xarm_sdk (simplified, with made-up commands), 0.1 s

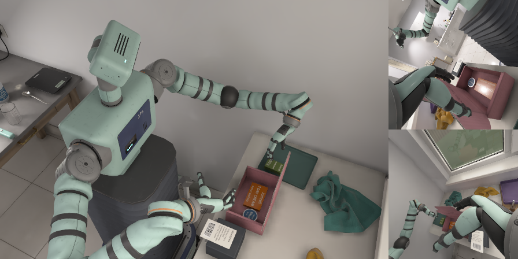R 435 -131 486, -26 91 -31, 90 12 -42, 81, tips 13 -10 103, 18 89 104, 3 90 105. L 522 254 217, 12 -24 -96, 36 92 -18, 72, tips 13 3 105, 18 -81 106, 3 -82 105. Base. Camera 614 -583 1251, -31 59 -75, 90 44 -3
right.set_servo_cartesian([434.7, -131.0, 486.0, -126.7, -58.7, 48.6])
right.set_gripper_position(850)
right.move_thumb(12.6, -10.4, 103.3)
right.move_index(17.8, 89.0, 104.3)
right.move_middle(3.4, 89.6, 105.3)
left.set_servo_cartesian([521.9, 253.9, 217.1, -169.3, 11.3, 160.8])
left.set_gripper_position(762)
left.move_thumb(12.9, 3.3, 104.6)
left.move_index(18.0, -81.5, 105.7)
left.move_middle(3.3, -81.6, 105.2)
base.move(0.0, 0.0, 0.0)

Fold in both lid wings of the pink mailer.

right.set_servo_cartesian([434.8, -131.0, 486.0, -126.6, -58.8, 48.5])
left.set_servo_cartesian([529.2, 253.3, 233.4, -164.5, 21.0, 155.6])
left.set_gripper_position(760)
left.move_thumb(13.0, 3.2, 104.6)
left.move_index(18.0, -80.9, 105.5)
left.move_middle(3.3, -81.7, 105.2)
base.move(0.2, 0.0, 0.0)
